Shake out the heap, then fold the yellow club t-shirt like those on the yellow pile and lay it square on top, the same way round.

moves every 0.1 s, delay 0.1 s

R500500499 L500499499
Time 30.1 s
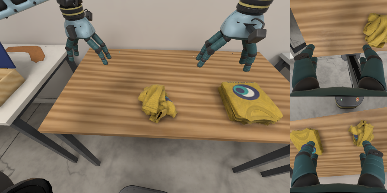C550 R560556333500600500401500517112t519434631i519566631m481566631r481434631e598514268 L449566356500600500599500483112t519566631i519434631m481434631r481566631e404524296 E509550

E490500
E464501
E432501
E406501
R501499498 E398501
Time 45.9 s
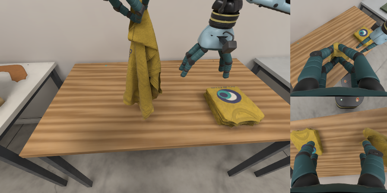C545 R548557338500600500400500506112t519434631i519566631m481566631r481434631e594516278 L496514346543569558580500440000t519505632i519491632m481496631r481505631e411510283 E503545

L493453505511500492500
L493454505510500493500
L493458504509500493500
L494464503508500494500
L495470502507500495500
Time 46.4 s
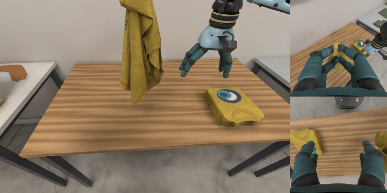C545 R548557338500600500400500506112t519434631i519566631m481566631r481434631e594516278 L493495349549556566580500440000t519505632i519491632m481496631r481505631e411508281 E503545

L497479501506500497500
hold
L499494499
hold
hold
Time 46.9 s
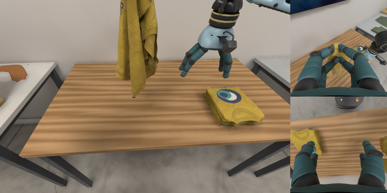C545 R548557338500600500400500506112t519434631i519566631m481566631r481434631e594516278 L492489350551550570580501440000t519505632i519491632m481496631r481505631e412507280 E503545

hold
L500500499
hold
hold
L501500498
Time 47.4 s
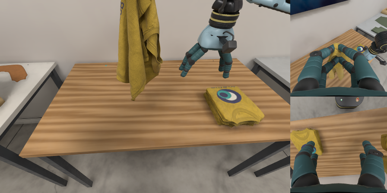C545 R548557338500600500400500506112t519434631i519566631m481566631r481434631e594516278 L492489350551550570580501440000t519505632i519491632m481496631r481505631e412507281 E503545

L501500498
hold
hold
hold
E500491
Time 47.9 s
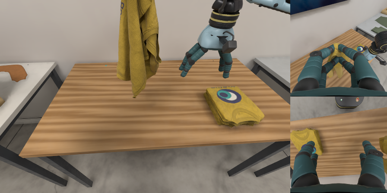C545 R548557338500600500400500506112t519434631i519566631m481566631r481434631e594516278 L493489350551550570580501440000t519505632i519491632m481496631r481505631e412507281 E503545

E500470
E500444
E500431
E500439
hold
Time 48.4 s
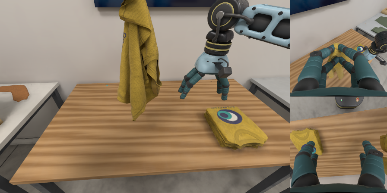C532 R548562336500600500400500506112t519434631i519566631m481566631r481434631e594520276 L492493347551550570580501440000t519505632i519491632m481496631r481505631e412512278 E503532

hold
hold
hold
hold
hold
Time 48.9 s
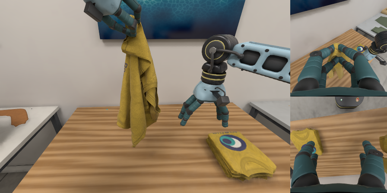C527 R548564335500600500400500506112t519434631i519566631m481566631r481434631e594523275 L492495347551550570580501440000t519505632i519491632m481496631r481505631e412514277 E503527

hold
hold
hold
hold
hold
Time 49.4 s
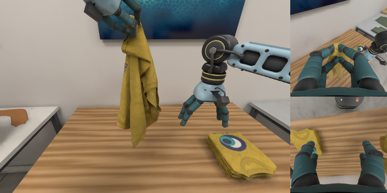C527 R548564335500600500400500506112t519434631i519566631m481566631r481434631e594523275 L492495347551550570580501440000t519505632i519491632m481496631r481505631e412514277 E503527

hold
hold
hold
hold
hold
hold
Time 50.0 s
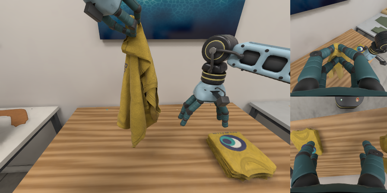C527 R548564335500600500400500506112t519434631i519566631m481566631r481434631e594523275 L492495347551550570580501440000t519505632i519491632m481496631r481505631e412514277 E503527

hold
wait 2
R499500499502498501500t500501500i500499500m500499500r500501500
R499500499504496503500
R499500500506493505500t500505502i500492503m500492503r500508503
R499500499508491507500t500503500i500497500m500497500r500503500
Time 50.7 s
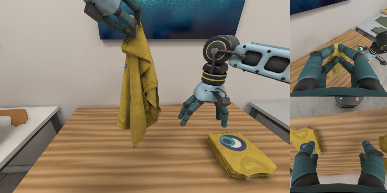C527 R548564335498600503400497502112t519436631i519564632m481564632r481436632e595523274 L492495347551550570580501440000t519505632i519491632m481496631r481505631e412514277 E503527

R499501500510489509500t500508502i500488503m500488503r500512503
R499502500511488510500t500502499i500499499m500499499r500501499
R498502500512487511500t500507501i500490502m500490502r500510502
R498501500512486511500t500500499i500502498m500502498r500498498
R498501500512486511500t500506501i500491501m500491501r500509501
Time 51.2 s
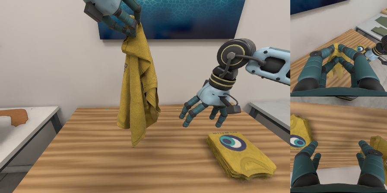C527 R547565336483597516402485484095t519443632i519555633m481555633r481445633e604527269 L492495347551550570580501440000t519505632i519491632m481496631r481505631e411514277 E503527

R498501500512486511500t500499499i500502498m500502498r500498498
R498502501512486512500t500506501i500491501m500491501r500509501
R498502501513486512500t500500499i500503498m500503498r500497498
R499502501513486512500t500506501i500491501m500491501r500509501
R499502500513486511500t500500498i500503498m500503498r500497498
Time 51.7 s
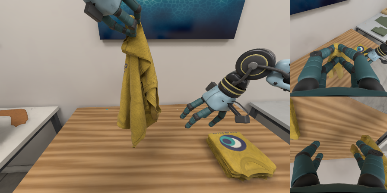C527 R545566337463589527411475462089t519447632i519552632m481552632r481448632e612534264 L492495347551550570580501440000t519505632i519491632m481496631r481505631e411514277 E503527

R499502500512486511500t500505500i500491500m500491500r500509500
R498502501512486511500t500499498i500503498m500503498r500497498
R498502501512486511500t500505500i500491500m500491500r500509500
R498502502513487511500t500499499i500502499m500502499r500498499
R498502501513487511500t500501500i500502499m500502499r500498499
